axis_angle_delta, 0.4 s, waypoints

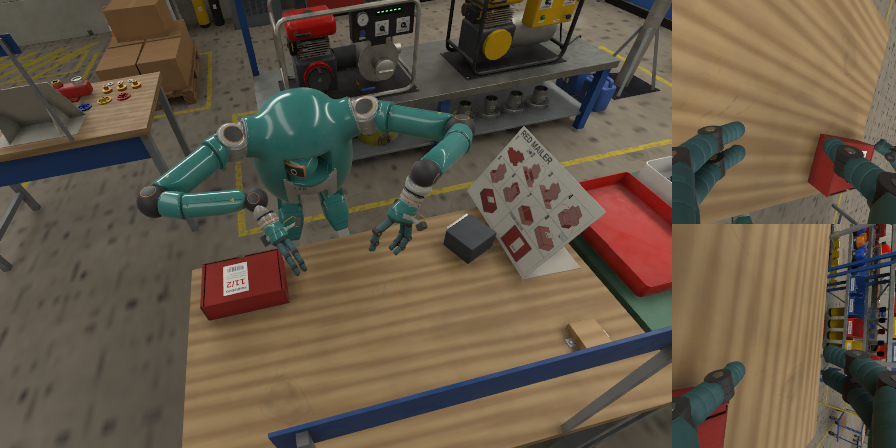R 545 -112 957, 76 32 -57, 56 13 82, 69, tips 0 -44 145, 12 43 147, -12 42 147. L 567 140 994, 24 -53 -81, 19 -80 58, 70, tips 0 44 146, 12 -43 147, -12 -43 147. Base. Camera 1189 -81 1812, -67 10 -73, 23 97 -8

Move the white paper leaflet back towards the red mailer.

right position: -0.1 0.1 0.0; rotation: -0.52 -0.84 0.14 0.1; gripper: 6.9; thumb: 0.0 0.0 0.0; index: 0.0 0.0 0.0; middle: 0.0 0.0 0.0
left position: 0.0 0.1 -0.1; rotation: 0.99 0.13 -0.08 0.1; gripper: 7.0; thumb: 0.0 0.1 0.0; index: 0.0 0.0 0.0; middle: 0.0 0.0 0.0
base: 3.7 5.8 4.3
